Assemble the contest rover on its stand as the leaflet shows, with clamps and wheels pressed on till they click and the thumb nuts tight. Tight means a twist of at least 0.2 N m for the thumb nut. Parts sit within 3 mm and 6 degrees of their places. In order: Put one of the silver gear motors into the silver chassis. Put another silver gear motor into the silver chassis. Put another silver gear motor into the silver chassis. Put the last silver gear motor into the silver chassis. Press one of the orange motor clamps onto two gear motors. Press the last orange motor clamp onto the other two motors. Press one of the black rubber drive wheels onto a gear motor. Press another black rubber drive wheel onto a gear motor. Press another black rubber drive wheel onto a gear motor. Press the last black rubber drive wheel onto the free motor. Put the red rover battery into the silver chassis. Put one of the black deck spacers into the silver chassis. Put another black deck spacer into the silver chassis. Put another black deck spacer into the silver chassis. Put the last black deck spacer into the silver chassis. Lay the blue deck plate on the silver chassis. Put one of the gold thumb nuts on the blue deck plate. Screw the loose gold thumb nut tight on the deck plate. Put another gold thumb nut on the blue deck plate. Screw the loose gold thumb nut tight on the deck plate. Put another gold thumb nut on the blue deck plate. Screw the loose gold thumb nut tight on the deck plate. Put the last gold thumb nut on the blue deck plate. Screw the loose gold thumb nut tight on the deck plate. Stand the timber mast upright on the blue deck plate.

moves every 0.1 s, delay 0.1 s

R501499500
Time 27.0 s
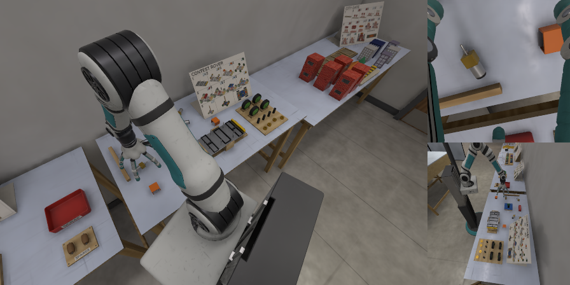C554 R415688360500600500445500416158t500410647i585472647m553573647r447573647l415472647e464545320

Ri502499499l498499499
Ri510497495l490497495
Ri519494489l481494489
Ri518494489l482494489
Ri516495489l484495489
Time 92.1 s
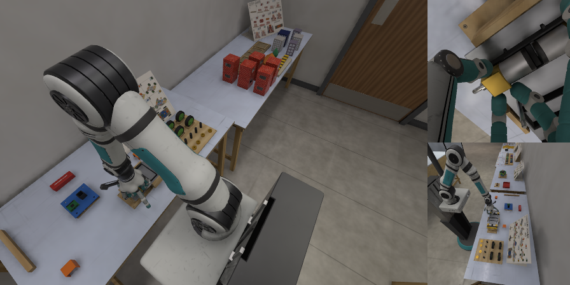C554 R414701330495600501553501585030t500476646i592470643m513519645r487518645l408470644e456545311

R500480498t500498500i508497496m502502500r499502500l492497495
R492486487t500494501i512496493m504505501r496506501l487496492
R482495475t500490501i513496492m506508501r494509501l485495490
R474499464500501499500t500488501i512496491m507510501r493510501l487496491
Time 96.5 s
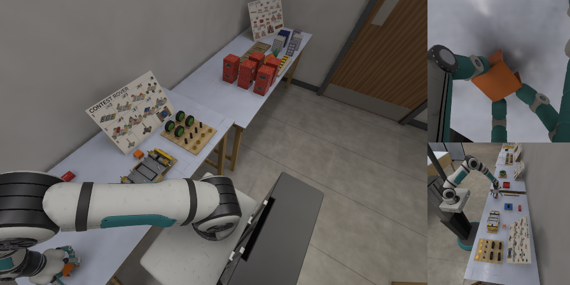C554 R361711257500600499559500581041t500471645i597469642m516523646r484524645l409470644e429572273

R502471501
R503467503i496501502m496489495r504490496
R506465509
R510467517
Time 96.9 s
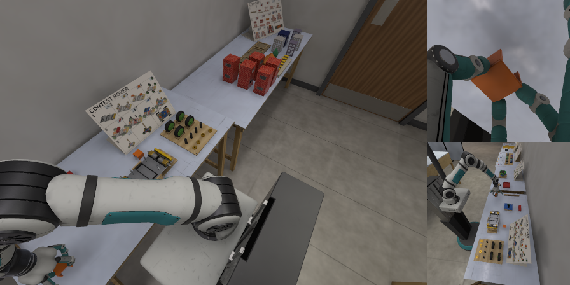C554 R362698258500600499559500581041t500471645i592470644m516523645r483523645l410471645e435563275

R515474526
R520483534501499500500
R524492541
R526497545
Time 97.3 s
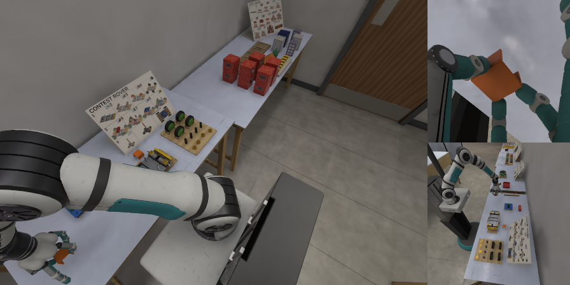C554 R368689271500600500558500582041t500471645i591470645m516523645r483523645l410471645e442554282

R527499548
R527499548500499500500
R527499547i499501500m496488495r503489496
R528499547
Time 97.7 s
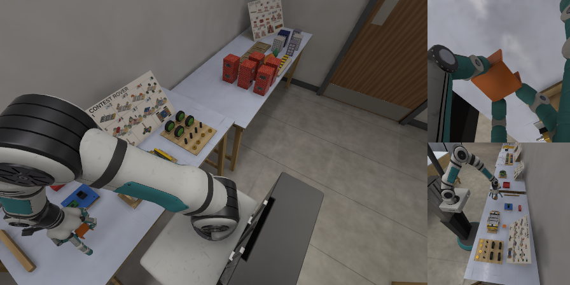C554 R380689291500600499557501582041t500471645i590470645m516523645r483523645l410471645e448548291

R527499548501499499500
R527499548
R527499548
R528499548
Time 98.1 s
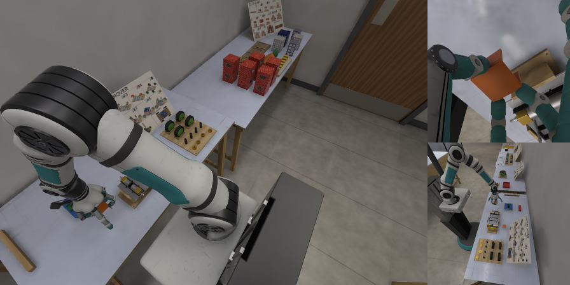C554 R391689312501600500556500583041t500471645i589471645m516523645r483523645l410471645e453545301

R527499547501499500500
R526501545
R521508535
R514514524
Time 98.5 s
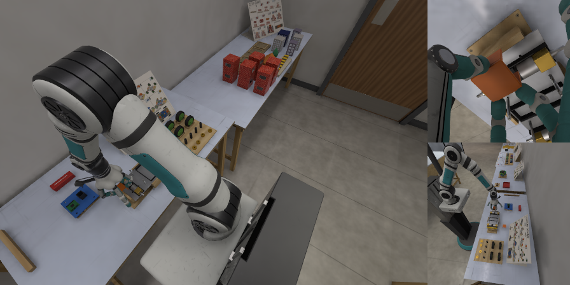C554 R402689332500600500556500583041t500471645i589471645m516523645r483523645l410471645e457545309

R508516512
R503514505
R502508501m497488495r503490496
hold
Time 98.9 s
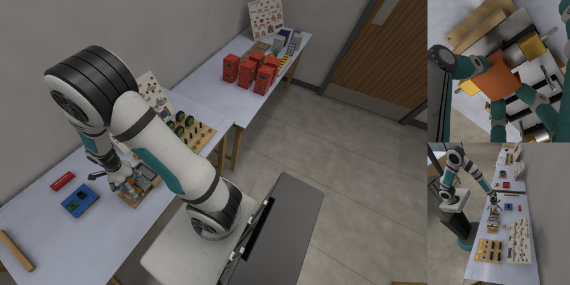C554 R404696337501600500556499583041t500471645i589471645m516523645r483523645l410471645e454548312

hold
hold
R501503501
R501508501500500501500
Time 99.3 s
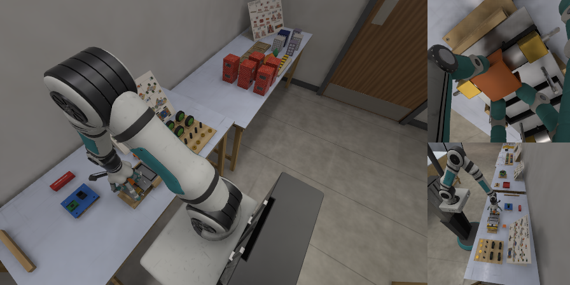C554 R404696337500600501556499583041t500471645i589471645m517522645r483523645l410471645e453548313

R502510501
R502510501
R501510501
R501508500
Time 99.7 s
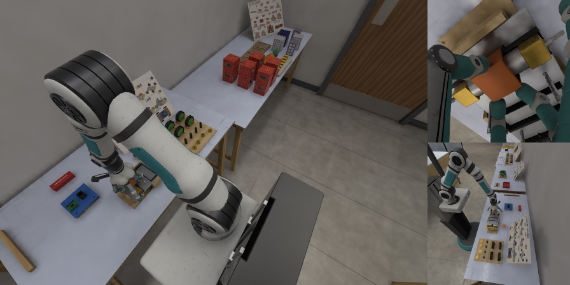C554 R404701337500600501556500583041t500470645i589471645m516522645r483523645l410471645e451550314

R502504500
R502501500
R501498500
R502496500
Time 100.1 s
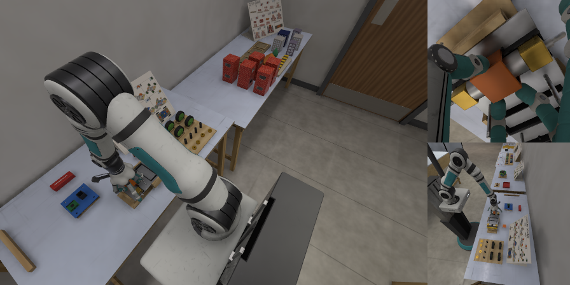C554 R404701337500600500556500583041t500470645i589471645m516522645r483522645l410471645e451550314

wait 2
R501498500t500511496m498492497r501493498
R501499500t500504499m499497499r500497499
Rt500499500m500501500r500500499
Rr500501500
Rt500499500m501500500r499500500
Rm501500500r499500500
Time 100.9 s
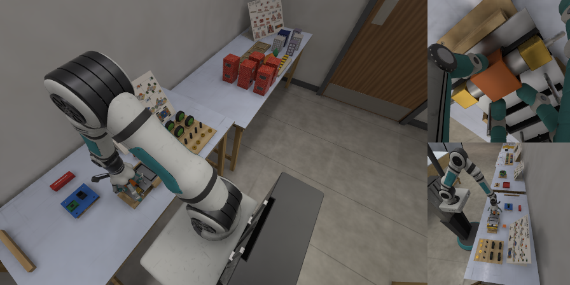C554 R404701337500600501556500583045t500468646i589471645m517524646r482524645l410471645e451550314

Rt500499500r499500500
Rm501500499
R501495500
R502489500t500501499
R502483500
R501479502500499500500t500499500i507498497m502503501r499502500l493498497
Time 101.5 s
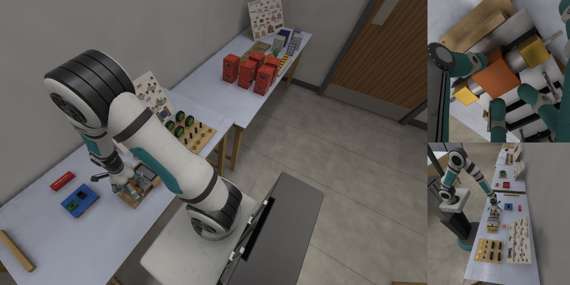C554 R405698337500600501556500583046t500468645i589471645m518524645r481524645l410471645e454548312

R500479508500493500500t500495501i515495491m504506501r497505500l485495491
R498482517500485500500i516495490r497505501l483494489
R495489530500474500500t500496501i513496491m502504501r497504501l486495489
R493496541500464500500i510497492m501502501l490497492
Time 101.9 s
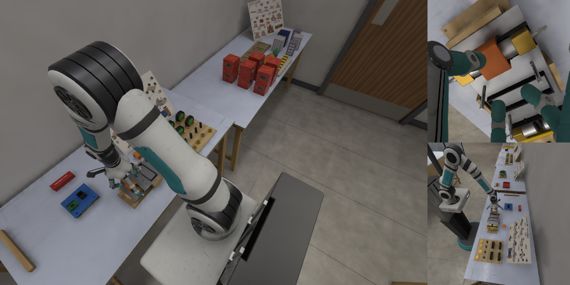C554 R403689342500600501541500591056t500464646i603467637m522529646r479528646l396466636e457546314

R493500546500460500500i507497494r499502501l494498495
R493500546500459500500l496499497
R493499546500459500500r500501500
R493499545501459500500
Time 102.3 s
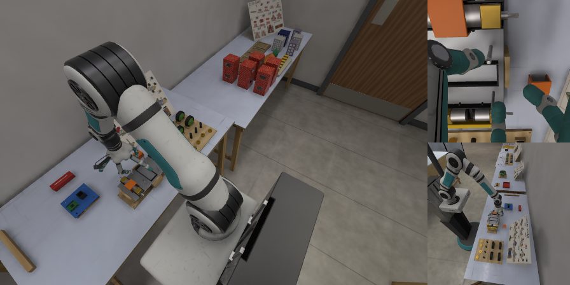C554 R399689362499600500482500598059t500463646i612464630m522530647r478531647l387464629e455552323

R492500545501460500500i501500499
R492502543501461500500
R494510537500467500500
R496520529500474500500
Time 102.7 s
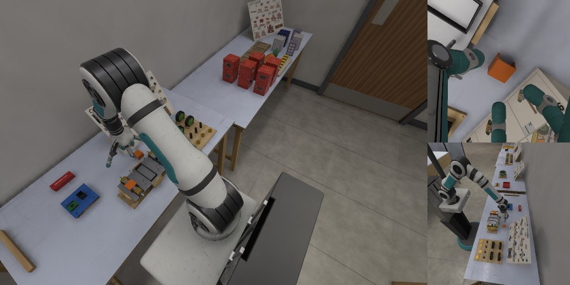C554 R396690381500600500430500571059t500463646i613463629m522530647r478531646l387464629e452560333

R498530518501483500500
R499535508501492501500
R500530502501497501500
R501522500
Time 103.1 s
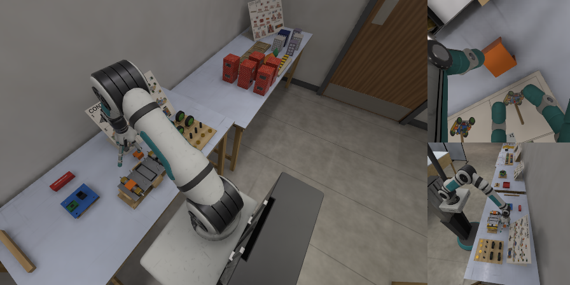C554 R394704387500600499416500555059t500463646i613463629m522530647r478531646l387464629e448570339

R501511499
hold
hold
R501504500t500501500m499499500r501499500
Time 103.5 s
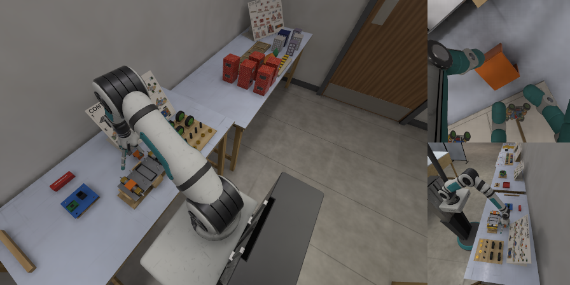C554 R394708387500600500416500554059t500463646i613463629m522530647r478531646l387464629e447572340

R501510501t500502499i499500501m498498499r501498499
R501512501t500507498i496501504m496494498r504494498l502500502
R501511500t500502500i501500500m499498500r501498500l500500499
R501506499500500500500i501500500l500500499
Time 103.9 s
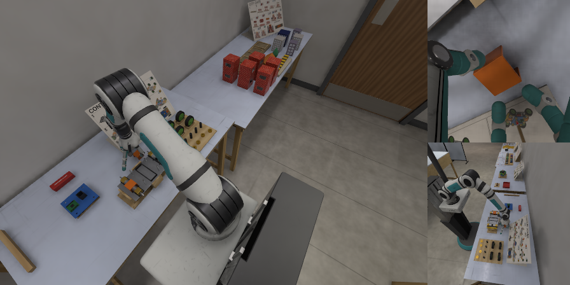C554 R394713388500600500416500554051t500467645i611464630m520527645r480527645l388464630e445575341

Rt500505499i499500501m497496499r503496499l501500501
Rt500501501i501500499m499500501r501499501l498499499
R501499500t500502499i499500500m498498499r502498499l501500501
Rt500506498i497501502m496495498r504495498l503501503
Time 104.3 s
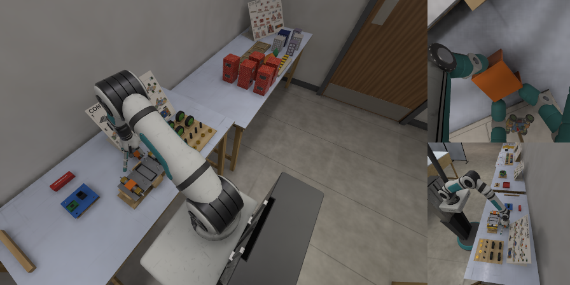C554 R394714388500600500416500554048t500469646i612464630m519526646r481526646l387463629e445576341

Rt500514494i495501504m492489495r508490495l505502505
Rt500514494i495502504m492489495r507490495l506502505
Rt500513495i496501503m494490496r506490496l506502505
Ri498501502l506502504
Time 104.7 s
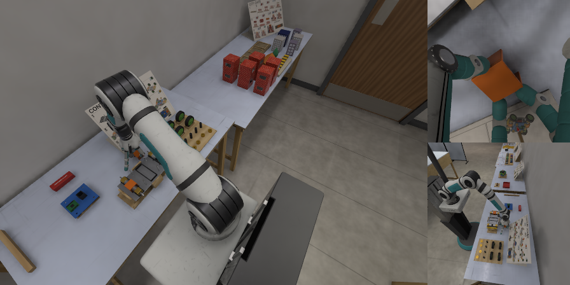C554 R394714388500600500416500554041t500471645i602467638m515523645r484524644l394466635e445576341

Ri499500500r504491497l505501503
Rt500513494l504501503
Ri499500500m496490496r504490496l506502504
R501498500i495502503
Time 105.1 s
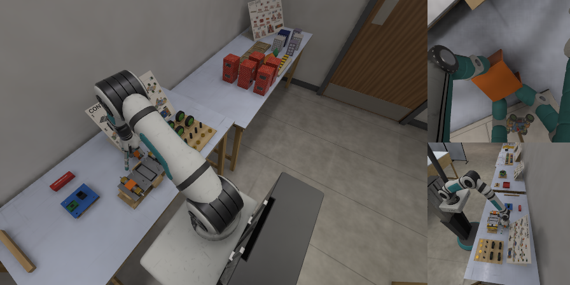C554 R394714388500600500416500554041t500471645i599467640m516523645r484524645l400467639e445576341

R501494500i493502504l502501501
R501489500i494502504l501500500
R501483499i495502502l501501501
R502477499500499500500m496489496l503501501
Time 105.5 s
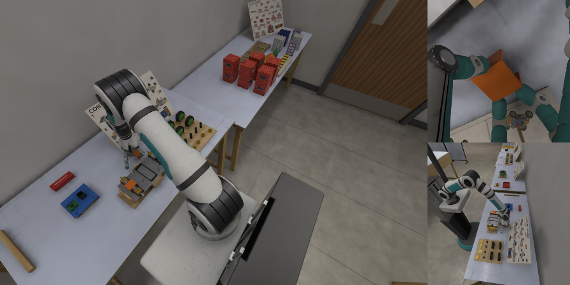C554 R394711388500600500416500554041t500471645i594469643m516523645r484523645l404469642e446573340

R506469497500493500500
R511462496500487500500i498501501r504490496
R516456494500481500500l503501501
R519454492500476500500r503490496l504501502
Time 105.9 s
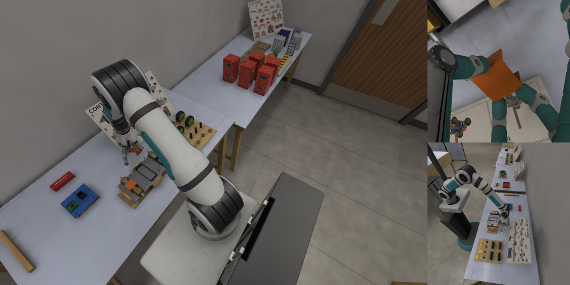C554 R398697386500600500409500542041t500471645i590471644m516523645r484523645l407470643e453561335

R524466490500470499500
R528483488499465499500
R530494487499462499500
R531498487500460500500
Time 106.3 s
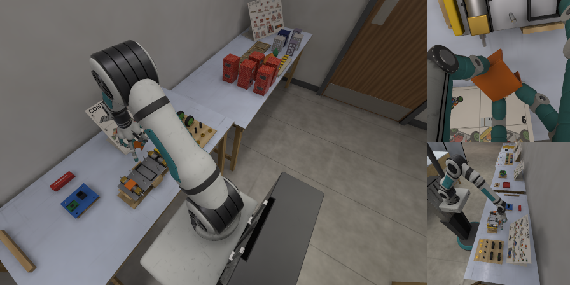C554 R408685382500600500400500495041t500471645i589471645m516523645r484523645l411471645e461551329

R532501486500460500500
R531504486500460499500
R528514487500463499500
R525524489500468500500m497489495r503490496
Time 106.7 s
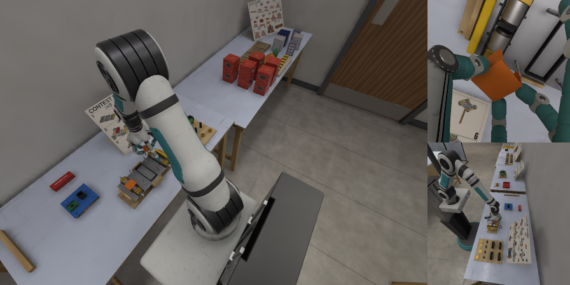C554 R421686376500600500420500439041t500471645i589471645m516523645r484523645l411471645e466547327

R519524492500476500500
R513517495500484500500
R508509497500492500500
hold
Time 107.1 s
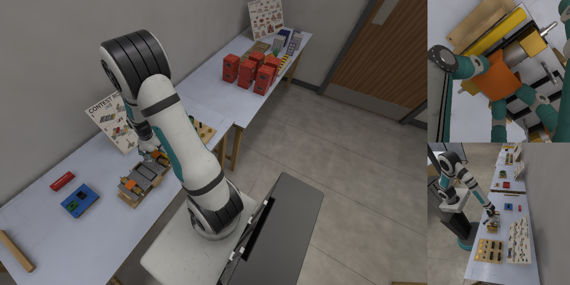C554 R428696373500600500444500417041t500471645i589471645m516523645r484523645l411471645e466549330

hold
hold
R499503500
R499508499501499500500
R500510499
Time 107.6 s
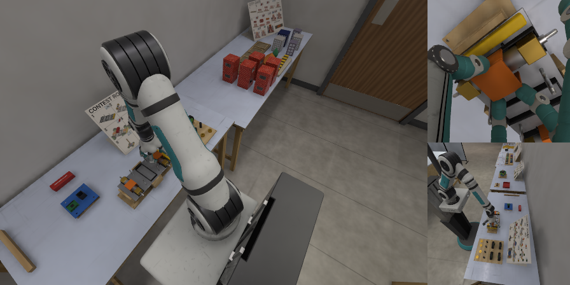C554 R428697373500600500444500417041t500471645i589471645m516523645r484523645l411471645e465550331

R501510500500500501500
R501510500t500514494m498489496r502489496
R501509500
R501504499
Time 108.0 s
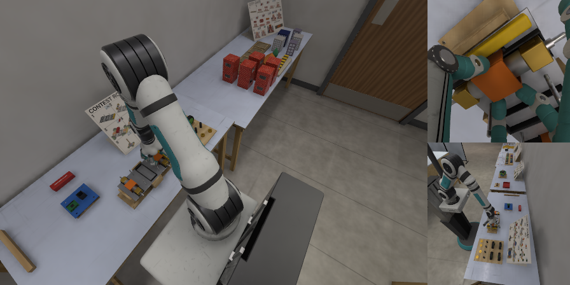C554 R428701373499600501445500417041t500471645i589471645m516523645r484523645l411471645e463552333

R501501499t500513495m494491496r506491496
R501499499
R501497499
R501497499
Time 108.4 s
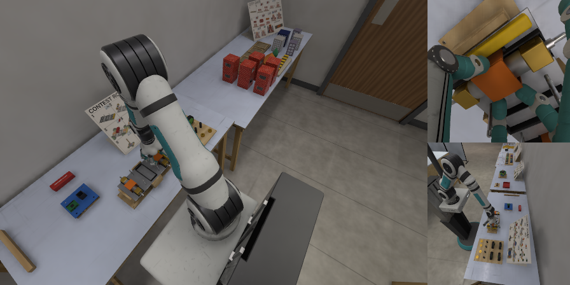C554 R428701373499600501445500417041t500471645i589471645m515523645r485523645l411471645e464551332

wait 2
Rt500507497m498495498r502495498
R501499500t500501500m500499500r500499500
R501500500t500499500m500501500r500501500
Rm500501500r500501500
Rt500499500m500501500r500501500
Rm501501500r499501500
Rt500498500
hold
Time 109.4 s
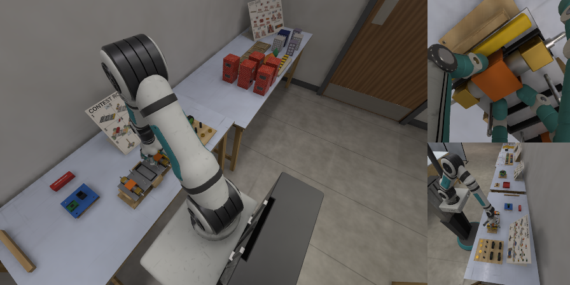C554 R428701373499600501445500417047t500467646i589471645m517525646r483526646l411471645e464551332

Ri502499499m501501500r499501500l498500499
R501498499t500499500i512496493m502502500r498502500l488496493
R501494499t500499500i513496492m503502500r497502500l487496492
R501489500i513496492m503502501r497502501l487496492
R501483500i511496492l489496492
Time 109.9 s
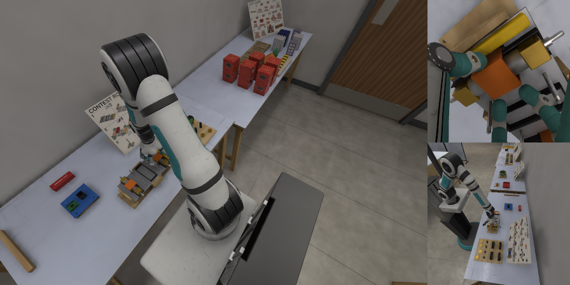C554 R428698373499600501445500417051t500466646i601468638m519527646r481527646l399467638e465550331

R502481502500501500500t500501501i512496491m500500501r500500501l488496491
R505487516500509500500t500504500m498496500r502497500
R508496532500517500500m497496500r503496500
R511501544500523500500t500505500m497496500r503496500
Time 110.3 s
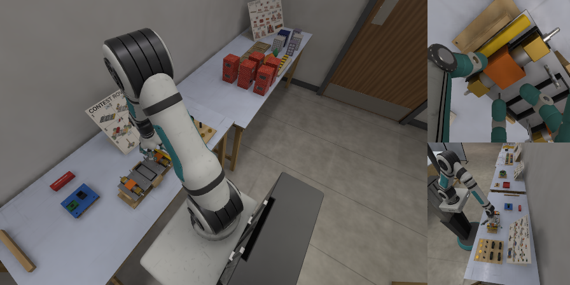C554 R429693380499600501434500424047t500469646i613463629m518525647r481526646l387463629e468549332

R513501551499528500500t500502499m499499499r501499499
R514501554500530500500t500507498i498501502m496495498r503495498l502501502
R514501554500530500500t500501500i499500500m500499500r500499500l500500499
R514501554500529500500t500505499i499500501m497496499r503496499l501500501
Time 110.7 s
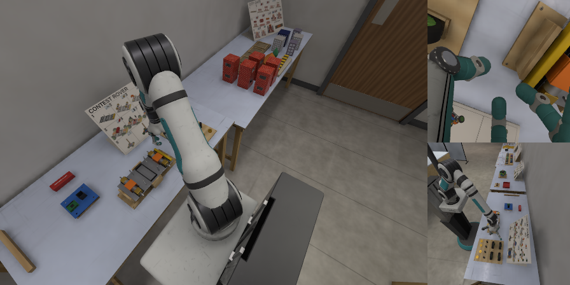C554 R435694403500600500408500460037t500474645i612464630m516522645r484522645l389464630e470556343

R514501555501529500500t500498501i501499499m501501501r499501501l499500499
R514501554501529500500t500498501r500501501l499500499
R513500554500530500500r499501501
R513500554500530500500l498499498
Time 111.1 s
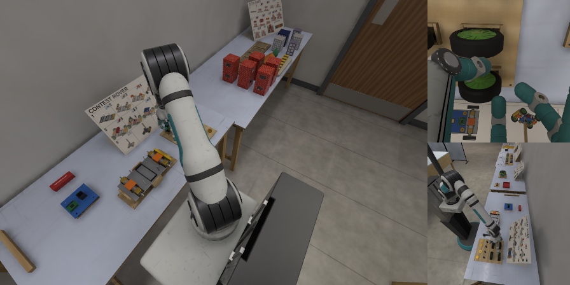C554 R440695427500600499400500504039t500473646i613463629m516522646r484523646l390464632e473568355

R513501553501529500500l498499498
R512501548501526500500l496499496
R511500542501523500500l498499498
R508500531501517500500
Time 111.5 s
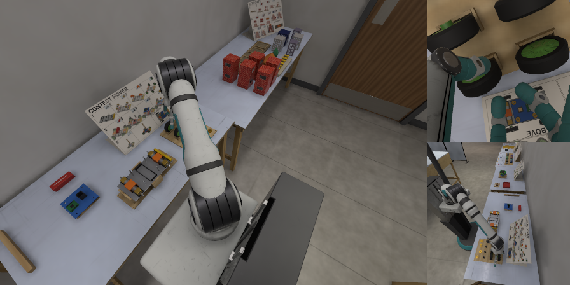C554 R445695449500600499410500543040t500472646i613463629m516522646r483523646l389464631e475583365

R506500520501512500500
R502499509501506500500l499500499
R501498502
hold
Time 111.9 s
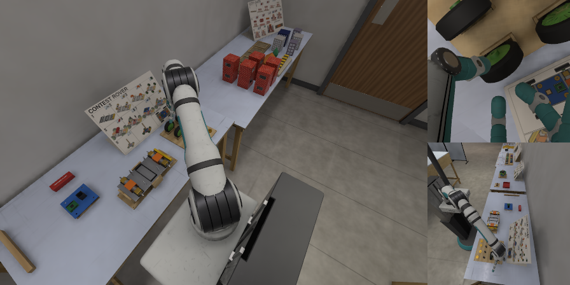C554 R447696454500600500415500553040t500472646i613463629m516522646r483523646l388464630e476588367

hold
Rl498499498
hold
R499499498
Rl499500499
R499499498
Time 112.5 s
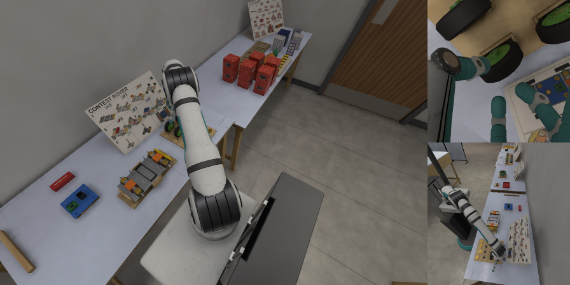C554 R447696454500600500415500553040t500472646i613463629m516522646r483523646l387463629e476588367

hold
hold
hold
R500507500500501500500t500503500m498498500r502498500
R500516500500502500500t500502499m499499499r501498499
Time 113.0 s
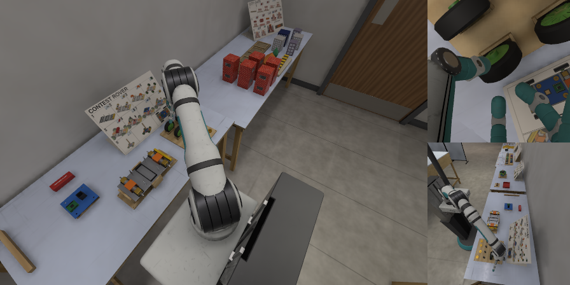C554 R446696454500600500415500553039t500472646i613463629m516522646r483522646l389464631e475589367

R500519500500502500500t500507497i498501502m496495498r504495498l501500500
R500516500t500502500i500500499m499498500r501498500l498499498
R501509498t500502501i500500499m499498501r502498501
Rt500501502m499498501r501498501
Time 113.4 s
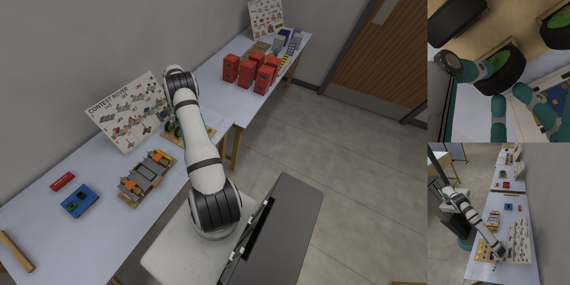C554 R446704455500600500416500555031t500477645i611464631m514519646r486519646l390464632e475594369

Rt500502499i501500500m498498499r502498499l499500498
R500499499t500508496i499501502m495493496r505493496l503501503
Rt500502500i501500500m499499500r501498500l499500499
Rt500501502m499499502r501498502
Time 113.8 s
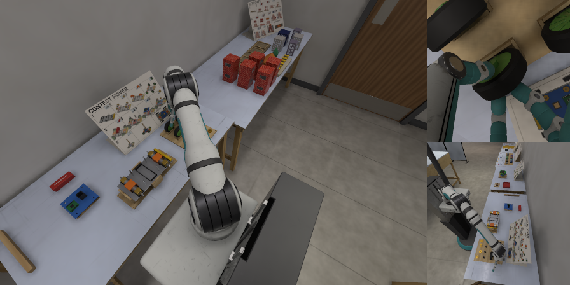C554 R446704455500600500416500555022t500481644i612464630m511515644r489515645l390464632e475594369

Rt500498501m501501501r499501501l497499497
Rt500508496i497501503m496494497r504494497l501500500
Rt500515492i494502505m492489493r508489493l504501503
Rt500515492i492502507m492489493r508489493l506502505
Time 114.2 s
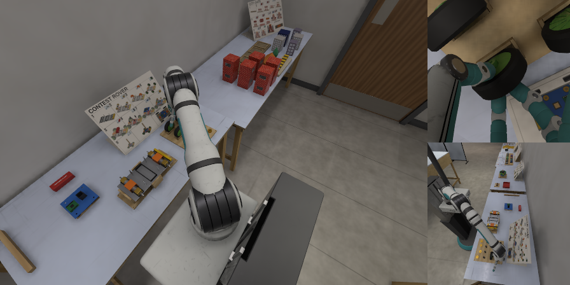C554 R446704455500600500416500554020t500482645i612464630m511515645r489515646l391465633e475594369

Rt500513493i494502505l505502504
Ri494502505m494490494l503501502
Ri494502505r506489494
Ri495502504l500500499
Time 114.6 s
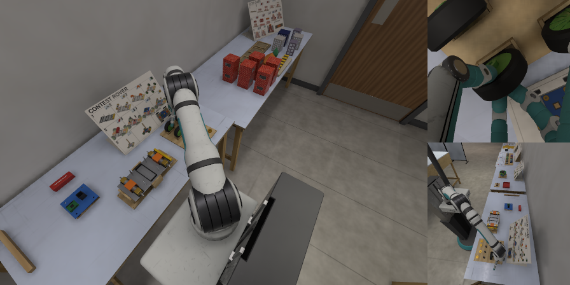C554 R446704455500600500416500554018t500483645i604466637m509514645r491514645l401468641e475594369

hold
R501494499
R501488498
R500481498
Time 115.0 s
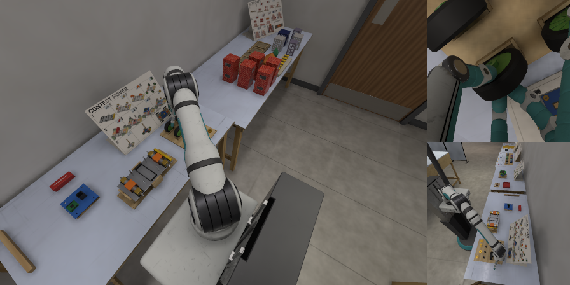C554 R447703455500600500416500554018t500483645i600468640m509514645r491514645l404469643e475592368

R499477497m496490495r505489494l496499497
R496473492
R491470484
R485468475
